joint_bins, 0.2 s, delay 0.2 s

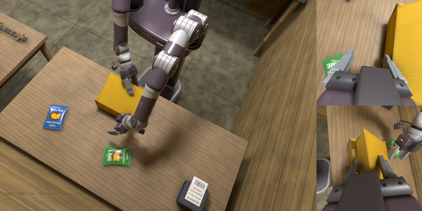R joints -28 -2 93 68 -48 -31 -29, 393 84 141, 38 63 -68, 82 12 56, 59. L joints 6 60 33 48 -127 -46 48, 591 119 84, 18 -56 -81, -98 -12 -13, 90. Torso joints 771. Base. Camera 778 423 1114, -37 -17 -91, -58 81 8

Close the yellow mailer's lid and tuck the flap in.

132 154 87 145 83 129 178 156 128 128 128 128 128 128 128 244 128 128 128 128
